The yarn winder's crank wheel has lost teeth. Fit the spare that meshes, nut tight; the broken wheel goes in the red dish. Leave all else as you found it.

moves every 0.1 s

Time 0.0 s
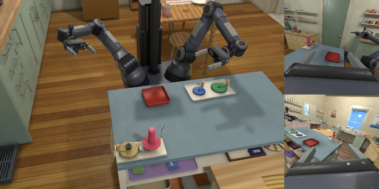C543 R424683529565507424429470436110e423701638 L573684511408507462462496592110e604659605

R500501500 L500501500
R500499500 L500499500
R501493500e500491499 L500493501e500492501
R501486501e500483500 L501486501e500484501
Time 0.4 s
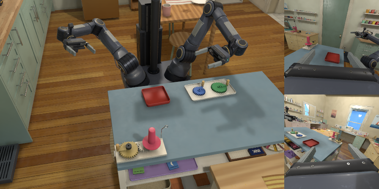C543 R424681529565507425429470436110e423700638 L573682511408507462462496592110e604658605

R500479501e501477500 L501480501e500478501
R500475501e501475498 L500476500e499478501
R501475500e501475498 L500475500e499478502
R501477500e500477499 L501477500e500479501
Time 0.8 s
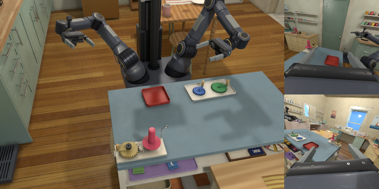C543 R424670529565508424429470436110e423690638 L573671511408507462462496592110e604648605

R501479500e500478499 L501480500e500479501
R500481500e500478499 L500481500e500479500
R500482500e500478500 L500481500e500479500
R501480500e500478500 L501480501e500478501
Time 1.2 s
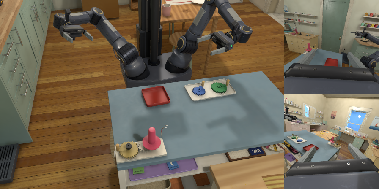C543 R423661529565507424429470436110e423681637 L573662511408507462462496592110e604639605

R501479501e500478500 L501480501e499478501
R500480501e500478500 L500481500e499478500
R500486500e500480501 L500485500e500479499
R501494500e500488501 Le501487499
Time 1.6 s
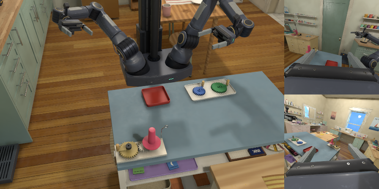C543 R424653529565507425429470436110e423672638 L573654511408507462462496592110e604630605

hold
hold
hold
hold
hold
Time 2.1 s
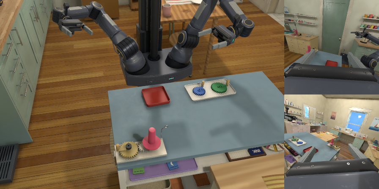C543 R424653529565507425429470436110e423672638 L573654511408507462462496592110e604629605

B500496500
B500487501
L499500500 B500475503
B500463504
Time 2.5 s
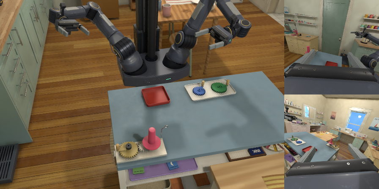C543 R418653527565508425430470436110e418672636 L568654510408507462461496592110e599629604

B500453505
B500445506
B500438507
B500435507
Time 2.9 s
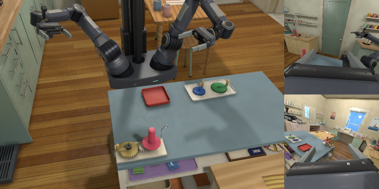C543 R395653519567507426431470434110e395672629 L545654505409507460460496591110e577629600

B500434507
B500434507
B500437507
B500444506
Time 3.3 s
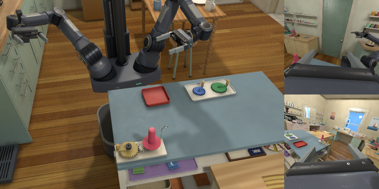C543 R367654511568506427432471433110e368672620 L518653500409508458458497591110e551629594

B499451505
B500461504
B500472504
B500483502
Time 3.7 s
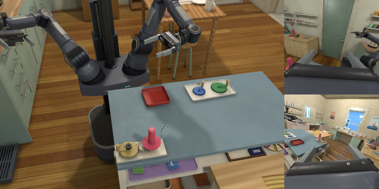C543 R356654504569508428433471432110e353671615 L507654495410507457456496590110e534629590

B499492504
B499489516
B499479532
B499471542
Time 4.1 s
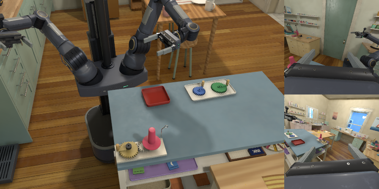C543 R356653497574508433437470428110e346671609 L507654498413507451451496587110e528629593

B499472541
B499481529
hold
B500498503
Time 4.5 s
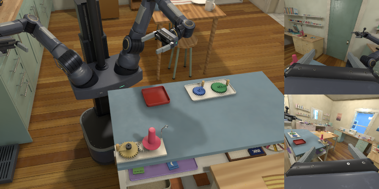C543 R356653489578508438443470424110e336671598 L506654501417507445445496583110e519629598

B500499501
B500498504
B500497505
B500495506
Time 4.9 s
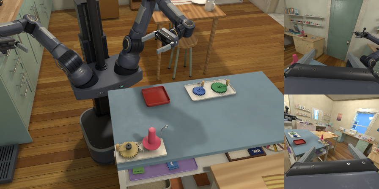C543 R356653488579508439444470423110e336671597 L506654501417507444444496583110e518629598

B499494508
B499494509
B499494510
B500493511
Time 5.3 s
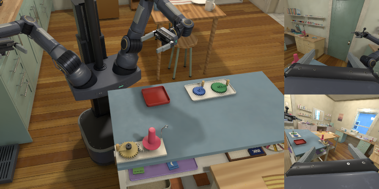C543 R356653485581508441446470421110e333671593 L506654502419507442442496581110e516629600

B500491513
B500491513
B499491514
B499490515
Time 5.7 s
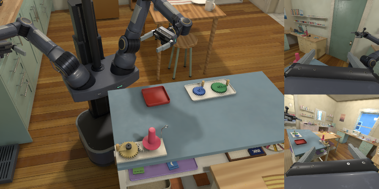C543 R356653480583508444448470420110e329671588 L506654503421507439439496579110e512629601

B499489516
B499490515
R501500501 B499490515
B500489517
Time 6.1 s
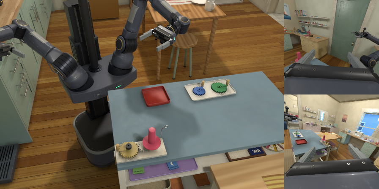C543 R357653475585508449453470417110e325671581 L505654505424507435435496576110e507629603

B500488517
B499489516
B499489516
B499490516
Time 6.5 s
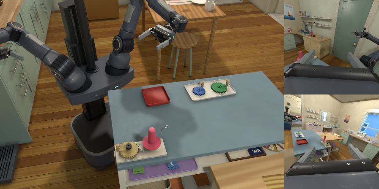C543 R358653469588507453457470415110e321671574 L505654507427507432431496573110e501629605

B499490515
B499490515
B500490515
B500491514
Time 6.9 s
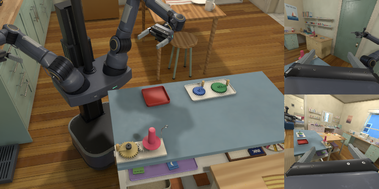C543 R360653464590507457461470413110e318671567 L504654509431507428428496569110e496629606

B499492512
B499492511
B500493510
B501495508
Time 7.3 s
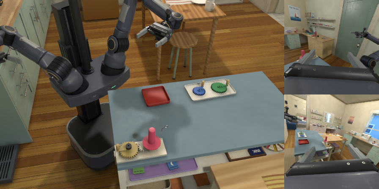C543 R360653462591507460463470412110e315671561 L503654511433507426426497567110e492629607

B501495508
B500495507
B499496506
B499497505
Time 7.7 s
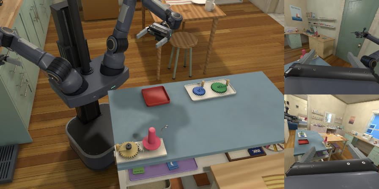C543 R361653459592507461465470411110e313671556 L503654510434507425425496566110e491629606

hold
hold
hold
hold
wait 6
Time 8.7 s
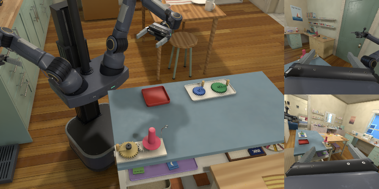C543 R362653459592507462466470411110e313671556 L503654511435507425424496565110e491629607

hold
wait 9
B499496507
B497486523
B496475540
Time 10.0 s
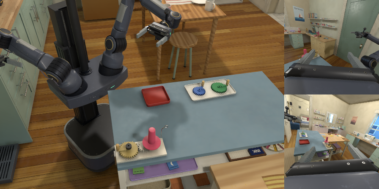C543 R364653455594507466470470410110e312671552 L503654513438507422421496562110e487629608

B495467551
B495466554
B495470548
B497481531
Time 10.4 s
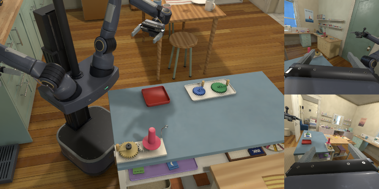C543 R369653441598507480483470406110e304671529 L499654519450507414413496550110e470629611

B499493512
hold
hold
hold
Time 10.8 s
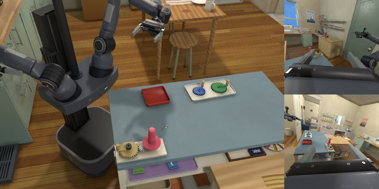C543 R371653441598507481484470406110e304670526 L500654520451507413413496549110e468629611

hold
hold
hold
L502500500
R502494500e498497500 L502495500e493492504
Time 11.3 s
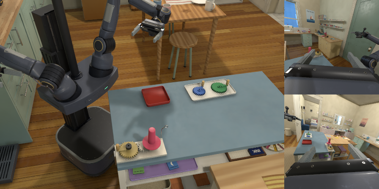C543 R371653441598507481484470406110e304671526 L499654519451507413413496549110e468629611

R502485500e498488500 L502487500e494483504
R502478501e498482499 L502479501e493477504
R502475501e499480499 L502475500e493476505
R502475500e499480499 L502475500e493477505
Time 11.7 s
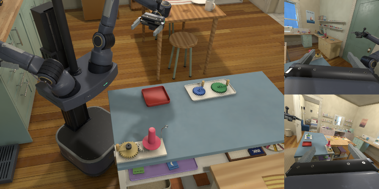C543 R371643441598507481484470406110e304662526 L499644519451507413413496549110e468621611

R502478500e499481499 L502479500e493478504
R502485500e497485500 L502486500e494479503
Re497493500 Le495486503
R502499500
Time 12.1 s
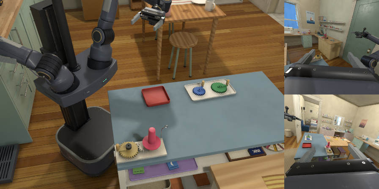C543 R371638440598507481484470406110e304655526 L499639520451507413413496549110e468614611

hold
hold
hold
R516507496503501505460
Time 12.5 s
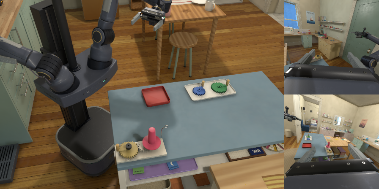C543 R371638440598507481484470406110e304655526 L499638520451507413413496549110e468614611

R531515491506503510460
R543521487508505514460 L503501500
R548524485509505515500
R551526484510506516460e526464484
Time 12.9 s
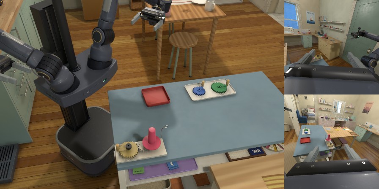C543 R389647434593530477483480404079e312641523 L499638520451507413413496549110e468614611

R550526485510506516460e529465483
R550527485510506517467e535464481
R548527486509506516500
R549527486509506516500
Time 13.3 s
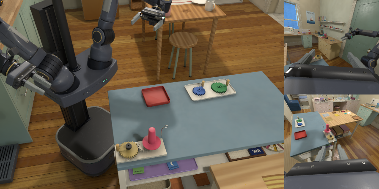C543 R409659428580554476478489403038e328625513 L499638519451507413413496549110e468614611

R547526487509506516500
R548527487509507516500
R548528487509507516500
R547528488508507516500
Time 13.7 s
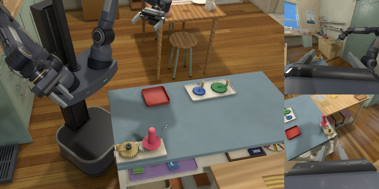C543 R429670422563575479471497404038e349615501 L499638519451507413413496549110e468614611

R548528488508506516500
R548528488508507515500
R547529489508507515500
R546529490508507516500
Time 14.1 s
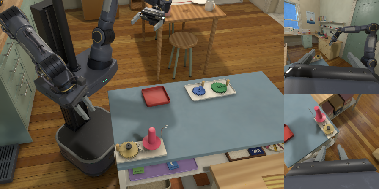C543 R449682416542589484462501408038e373613486 L499638519451507413413496549110e467614611

R545529489508507515500e565511476
R545530489508507515500e567518478
R546530490507506515500
R545532489507506515500
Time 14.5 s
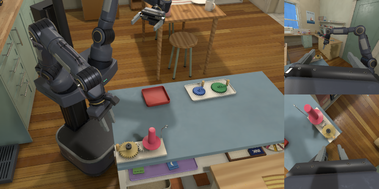C543 R465693412522597491454502411038e403621475 L499638519451507413413496549110e467613611

R543532490507506514500
R538531492506506513500
R531528493504505510500
R521521495502503506500
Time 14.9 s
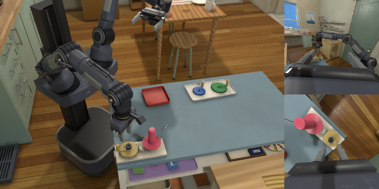C543 R480706409503600499446501416038e427642466 L499638519451507413413496549110e467613611

R512514498501501503500
R506507499
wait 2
R502501500
R502502500
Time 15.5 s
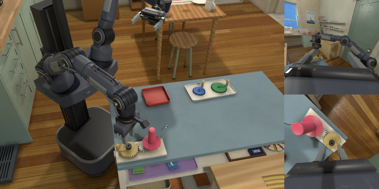C543 R483709408500600500445500416038e430648465 L499638519451507413413496549110e467613611

R502511500
R501520500
R501526500
R501527500
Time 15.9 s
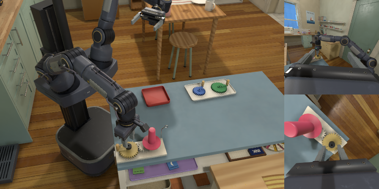C543 R482715408500600500445500416038e431648465 L499638519451507413413496549110e467613611

R501523500
R501515500
R501508500
hold
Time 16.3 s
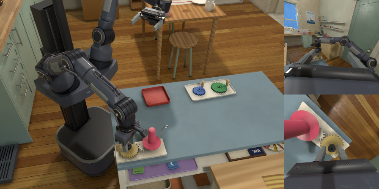C543 R482723408500600500445500416038e431649464 L499638519451507413413496549110e467613611

hold
R502501500500500500462
hold
hold
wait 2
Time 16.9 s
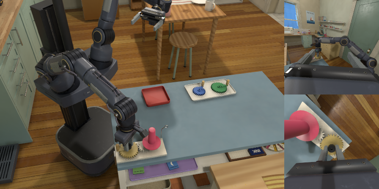C543 R482723408500600500445500416024e431649464 L499638519451507413413496549110e467613611

R502501500
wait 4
R504502500
hold
hold
R504502500500478500500
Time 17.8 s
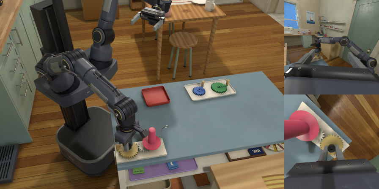C543 R482723408500600500445500416024e431650464 L499638520451507413413496549110e467613611

R504502500500456500500
R504502501500446500500
R504502501500443500500
R504502501500444500500
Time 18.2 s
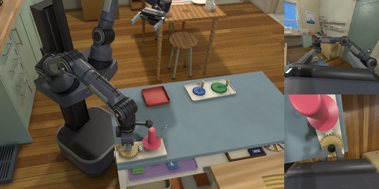C543 R482723408500600500503500400024e429650462 L499638519451507413413496549110e467614611

R504502501500445500500
R504502501500445500500
R504502502500444500500
R504502502500444500500
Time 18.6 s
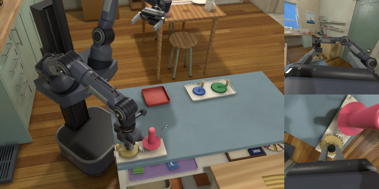C543 R482723408500600500580500440024e427650460 L499638519451507413413496549110e467614611

R504502502500444500500
R504502502500444500500
R503502502500446500500
R503502502500445500500
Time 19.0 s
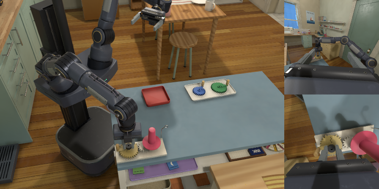C543 R482723408500600500599500517024e425650458 L499638519451507413413496549110e467614611

R503502502500444500500
R503502502500445500500
R503502501500445500500
R503502501499445500500
